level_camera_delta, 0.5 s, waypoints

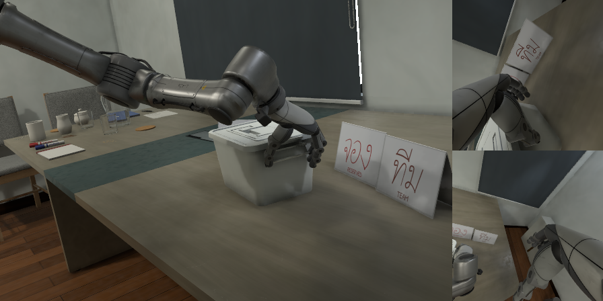R 16 -192 661, 0 100 0, 98 0 -18, 104, tips 9 -10 133, 25 112 135, 7 113 135, -11 113 131. L 103 268 880, -19 90 39, -97 -11 -22, 78, tips 11 -4 134, 25 -96 136, 6 -99 136, -12 -106 131. Camera 373, -3 25 97, 99 14 0

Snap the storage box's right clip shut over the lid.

R500500500500500500500 L505466488461500483502t499500500i500499500m500499499r501502500
